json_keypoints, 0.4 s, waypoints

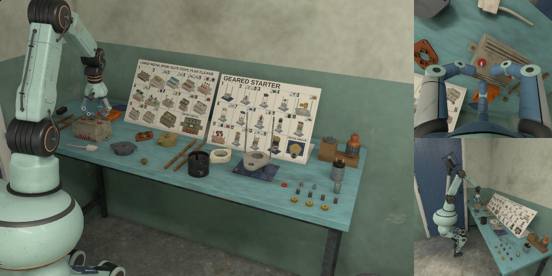R 403 121 109, 2 4 -100, 6 100 4, 28, tips 0 -22 132, 19 11 133, -19 11 133. Base. Camera -837 -961 783, 81 38 -44, 43 -90 1
{"arm": {"points": [400.2, 116.5, 229.3, 401.4, 96.9, 108.5, 404.1, 144.6, 110.3], "thumb": [0.0, -21.9, 132.2], "index": [19.1, 10.6, 132.7], "middle": [-19.0, 10.9, 132.5]}, "base": [0.0, 0.0, 0.000]}

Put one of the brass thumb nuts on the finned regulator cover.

{"arm": {"points": [400.3, 116.6, 229.1, 398.6, 45.5, 106.4, 407.1, 196.1, 111.9], "thumb": [0.0, -77.0, 147.9], "index": [69.8, 39.7, 147.5], "middle": [-69.7, 40.0, 147.4]}, "base": [0.2, -0.2, 0.000]}
